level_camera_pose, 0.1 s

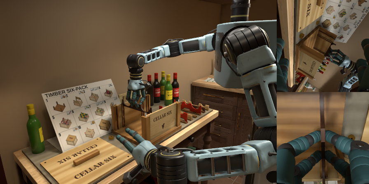R -23 343 984, -3 100 -1, -70 -3 -71, 0, tips 19 -7 130, 19 8 131, -19 8 131, -19 -7 131. L -25 362 581, -41 32 86, -48 -87 9, 112, tips 19 66 131, 19 -66 131, -19 -66 131, -19 66 131. Base. Camera 533, -1 27 96, 100 3 0
R494586496497600499430497429000t500500500i500500500m500500500r500500500 L494590395459532586452413509112t500500500i500500500m500500500r500500500 B500500500

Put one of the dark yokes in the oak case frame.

R495589496t500522487i500464472m500464473r500535473
